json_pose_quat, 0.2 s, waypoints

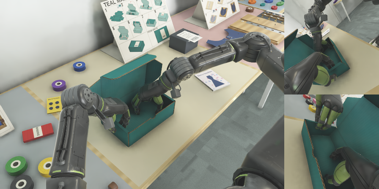R 499 6 17, 1 1 -100, 74 67 1, 56, tips 14 12 123, 23 83 126, 6 83 125, -10 41 64, -21 39 58. L 477 164 65, 5 -7 -100, -2 100 -7, 19, tips 15 -30 124, 24 -65 126, 6 -64 125, -10 -43 62, -22 -40 56. Base. Camera 26 482 669, 56 -52 -65, -67 -74 2
{"right": {"position": [0.499, 0.006, 0.017], "rotation": [0.003, 0.405, 0.914, 0.006], "gripper": 0.056, "thumb": [0.014, 0.012, 0.123], "index": [0.023, 0.083, 0.126], "middle": [0.006, 0.083, 0.125], "ring": [-0.010, 0.041, 0.064], "little": [-0.021, 0.039, 0.058]}, "left": {"position": [0.477, 0.164, 0.065], "rotation": [0.023, -0.010, 0.999, -0.034], "gripper": 0.019, "thumb": [0.015, -0.030, 0.124], "index": [0.024, -0.065, 0.126], "middle": [0.006, -0.064, 0.125], "ring": [-0.010, -0.043, 0.062], "little": [-0.022, -0.040, 0.056]}, "base": [0.000, 0.000, 0.000]}

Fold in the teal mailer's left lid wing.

{"right": {"position": [0.496, 0.002, -0.002], "rotation": [0.002, 0.403, 0.915, 0.002], "gripper": 0.055, "thumb": [0.015, 0.012, 0.125], "index": [0.023, 0.082, 0.125], "middle": [0.006, 0.082, 0.126]}, "left": {"position": [0.487, 0.180, 0.096], "rotation": [0.030, -0.028, 0.996, -0.076], "gripper": 0.020, "middle": [0.007, -0.065, 0.125], "ring": [-0.010, -0.043, 0.063], "little": [-0.021, -0.039, 0.056]}, "base": [0.001, 0.000, 0.000]}
